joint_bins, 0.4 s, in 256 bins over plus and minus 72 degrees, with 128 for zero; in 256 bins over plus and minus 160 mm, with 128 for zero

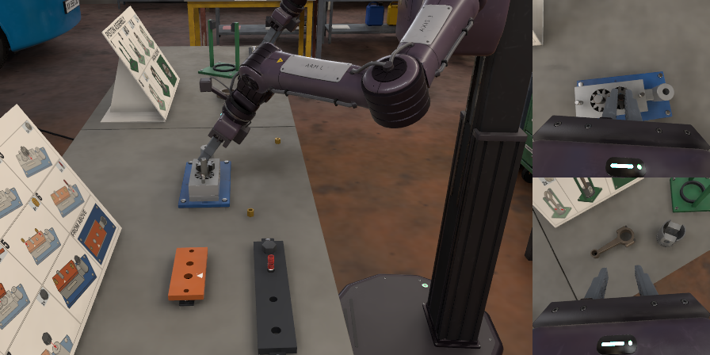R joints 76 86 -80 127 -70 -32 -34, 463 -369 200, 51 -19 -84, -34 -94 0, 45. L joints 40 50 -56 102 -48 -46 -79, 569 194 79, 57 -6 -82, -9 -100 0, 11. Torso joints 788. Base. Camera 369 1248 576, 5 -89 -46, -100 -6 0

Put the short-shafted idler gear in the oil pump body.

128 128 128 128 128 128 128 104 127 128 126 126 132 128 125 1 128 128 128 128
